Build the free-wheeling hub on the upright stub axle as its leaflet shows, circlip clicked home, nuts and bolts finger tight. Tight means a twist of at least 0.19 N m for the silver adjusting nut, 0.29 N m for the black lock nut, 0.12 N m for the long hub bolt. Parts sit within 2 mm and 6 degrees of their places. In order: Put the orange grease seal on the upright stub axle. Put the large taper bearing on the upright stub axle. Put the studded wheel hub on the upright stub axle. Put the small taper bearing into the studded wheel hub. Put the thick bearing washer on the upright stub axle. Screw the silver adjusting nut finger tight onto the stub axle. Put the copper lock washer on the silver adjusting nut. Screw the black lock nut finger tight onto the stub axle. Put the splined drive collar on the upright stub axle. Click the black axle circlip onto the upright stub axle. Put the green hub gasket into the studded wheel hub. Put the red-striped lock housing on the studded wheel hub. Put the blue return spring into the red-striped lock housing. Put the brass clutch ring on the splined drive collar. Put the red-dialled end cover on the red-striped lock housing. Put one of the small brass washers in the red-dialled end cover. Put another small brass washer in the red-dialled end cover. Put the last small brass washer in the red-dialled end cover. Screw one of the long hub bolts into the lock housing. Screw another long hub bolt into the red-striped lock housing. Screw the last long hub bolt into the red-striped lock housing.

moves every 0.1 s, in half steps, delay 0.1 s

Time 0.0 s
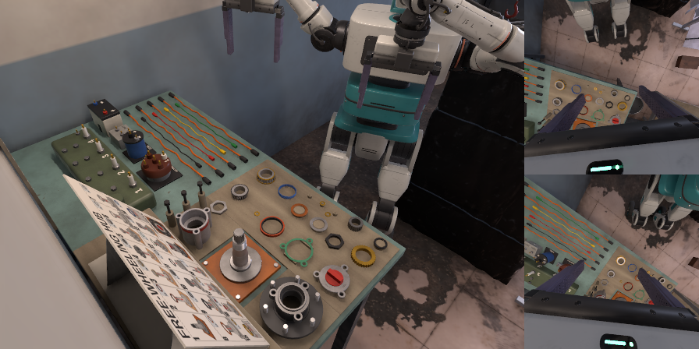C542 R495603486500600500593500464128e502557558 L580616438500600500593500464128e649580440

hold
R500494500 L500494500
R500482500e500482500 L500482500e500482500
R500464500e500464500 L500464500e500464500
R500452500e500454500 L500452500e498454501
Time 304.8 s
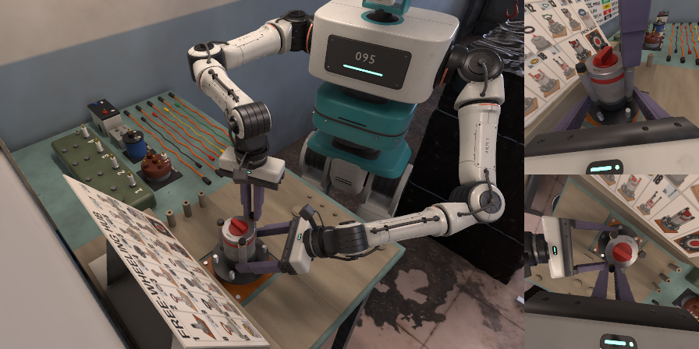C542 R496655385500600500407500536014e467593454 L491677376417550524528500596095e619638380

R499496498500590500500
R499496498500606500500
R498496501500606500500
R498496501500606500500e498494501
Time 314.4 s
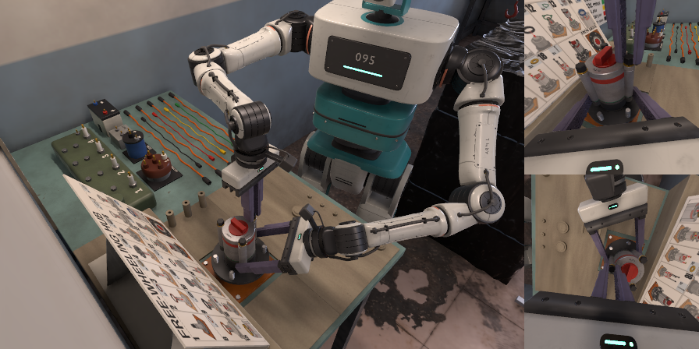C542 R496655385500600500424500435014e468596454 L491677376417550524528500596095e619639380

hold
R500500500500492500500
R500502500500454500500e499494503
R500502500500412500500
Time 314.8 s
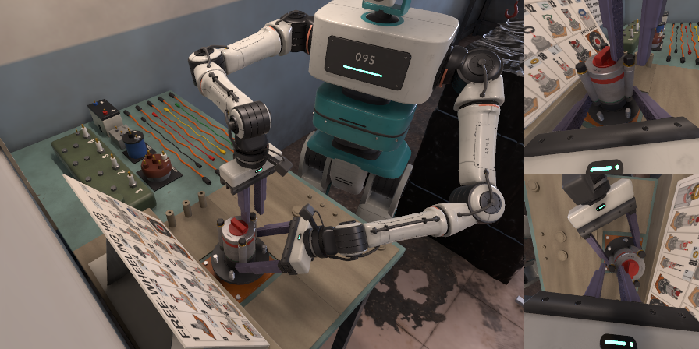C542 R496655385500600500426500433029e468596454 L491677376417550524528500596095e619638380

R500502500500392500500
R500502500500390500500
R499498498500390500500e498490501
R500500500500390500500
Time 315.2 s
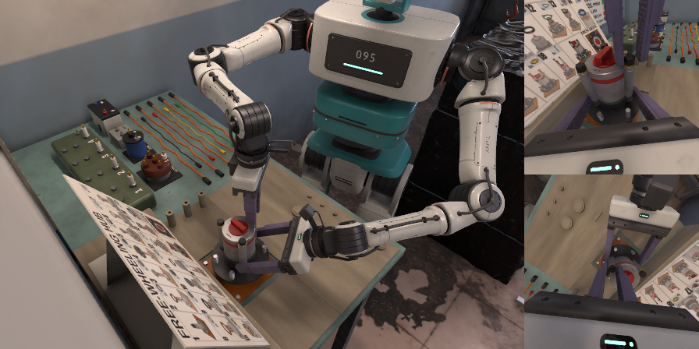C542 R496655385500600500496500400022e467595454 L491677376417550524528500596095e619638380

R499500498500390500500
R500498500500390500500
R500500500500390500500e500496500
R498502501500388500500
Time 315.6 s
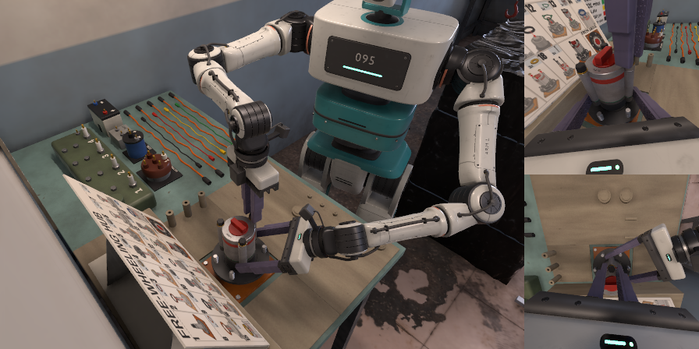C542 R496655385500600500571500430022e467594454 L491677376417550524528500596095e619638380

R497502499500388500500
R500502500500390500500e501496497
R500500500501390502500
R500500500501390502500
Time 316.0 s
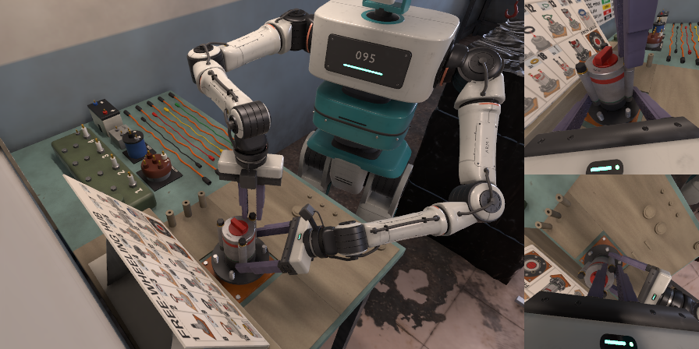C542 R496655385500600500600500506022e467594454 L491677376417550524528500596095e619638381

R500502500500390500500
R499500498500390500500e498492501
R498500501500390500500
R499498498500390500500
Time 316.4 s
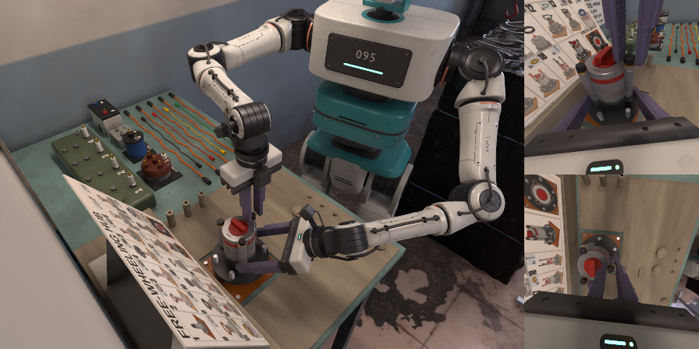C542 R496655385500600500563500578022e467593454 L491677376417550524528500596095e619639380

R499498498500390500500
R500502500500388500500e500496500
R500502500500388500500
R500500500500390500500
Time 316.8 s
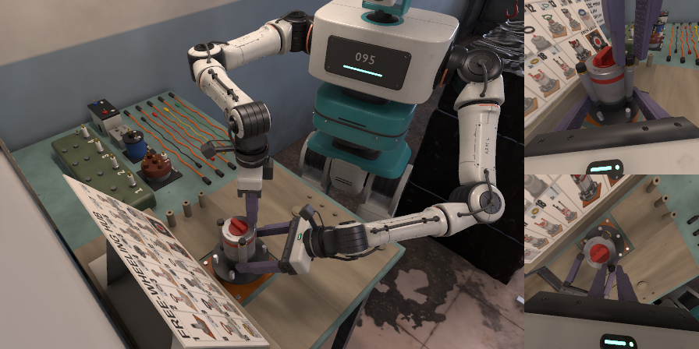C542 R496655385500600500484500599022e467593454 L491677376417550524528500596095e619638380

R500500500500390500500
R500500500500394500500e500498500
R500502500500410500500
R499500498500432500500
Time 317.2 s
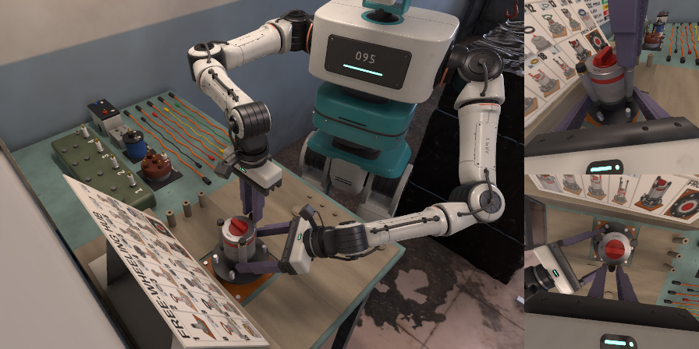C542 R496655385500600500418500557022e467593454 L491677376417550524528500596095e619638380

R499500498500464500500
R500500500500488500500
hold
R498502501500500500485
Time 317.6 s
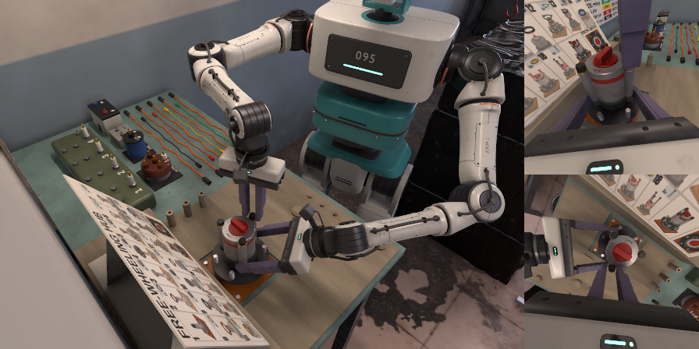C542 R496655385500600500407500536022e467593454 L491677376417550524528500596095e619638380

hold
hold
hold
hold
hold
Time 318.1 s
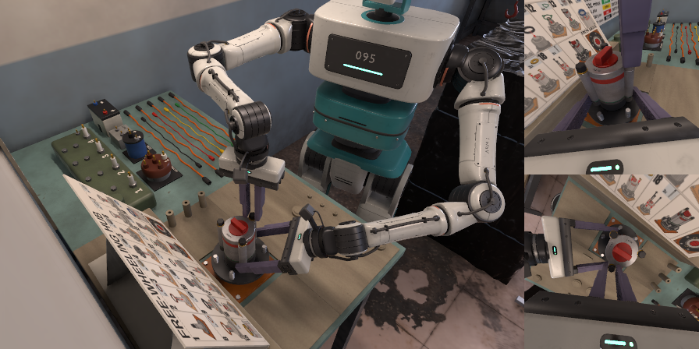C542 R496655385500600500407500536014e467593454 L491677376417550524528500596095e619638380

hold
hold
R499500498500546500500e500496500
R499500498500590500500
R499500498500606500500
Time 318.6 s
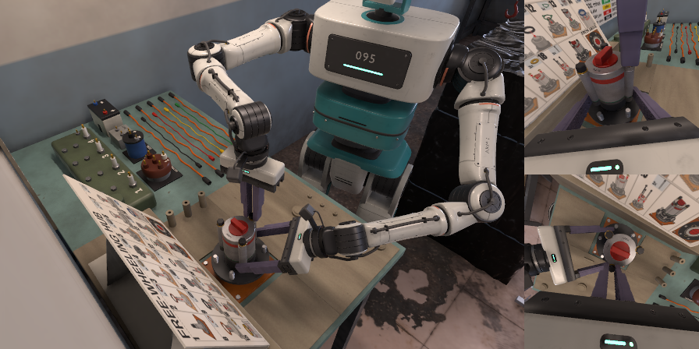C542 R496655385500600500424500565014e467593454 L491677376417550524528500596095e619638380

R499500498500606500500e499500503
R498500501500606500500
R498500501500606500500
R498500501500608500500e498496501
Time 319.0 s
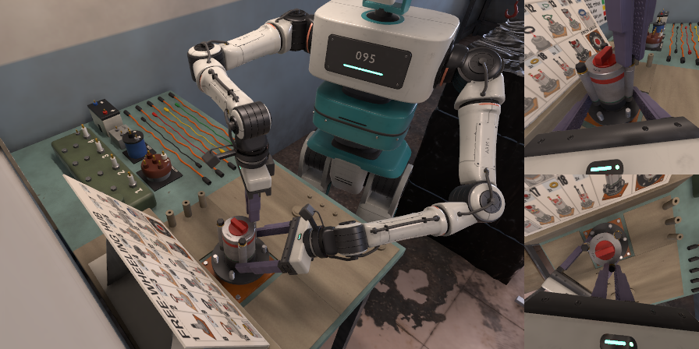C542 R496655385500600500493500600014e467593454 L491677376417550524528500596095e619638380

R498500501500608500500
R498500501501606502500
R498500501501606502500
R498500501500606500500
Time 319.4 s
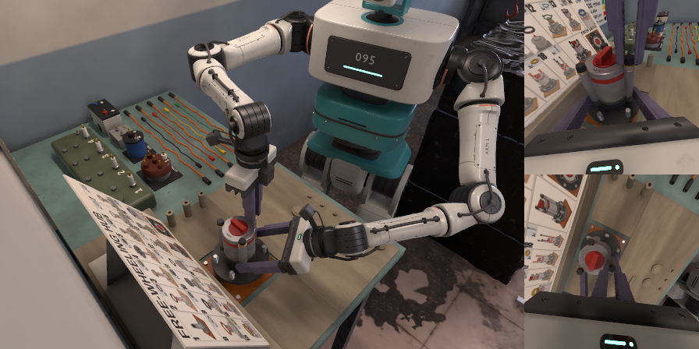C542 R496655384500600500567500574014e467593454 L491677376417550524528500596095e619639380

R499500503500606500500e500500500
R499500503500608500500
R499500503502608499500
R499500503502606499500e500498500
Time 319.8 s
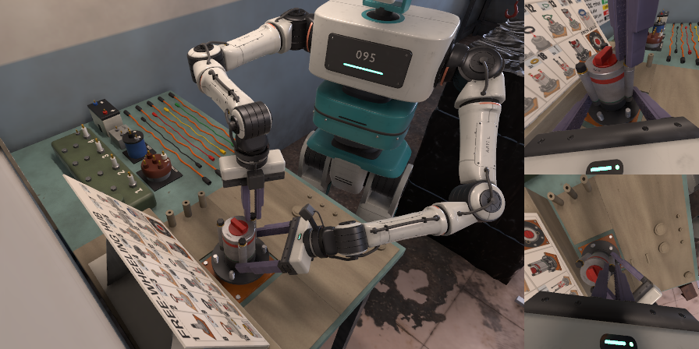C542 R496655384500600500600500502014e467594454 L491677376417550524528500596095e619638380

R501500502502606499500
R501500502500606500500
R501500502500606500500
R501500502499608498500e500500500
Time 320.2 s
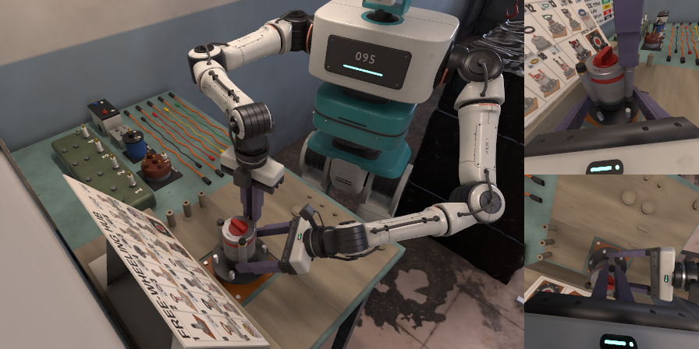C542 R496655384499600500571500430014e467595454 L491677376417550524528500596095e619638380

R501500502499608498500
R501500502499606498500
R503500501502606499500
R503500501502606499500e500498500
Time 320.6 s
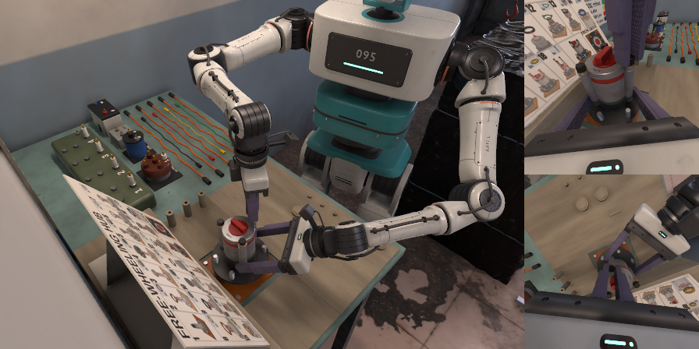C542 R496655385500600500498500400014e468595454 L491677376417550524528500596095e619638381

R503500501499606498500
R502500499499606498500
R502500499500600500515
R502500499500562500508
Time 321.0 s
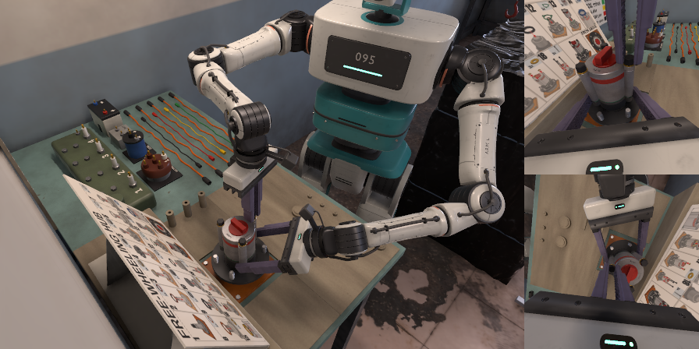C542 R496655385500600500428500431014e468596454 L491677376417550524528500596095e619639380

R502500499500522500500
hold
R500500500
hold
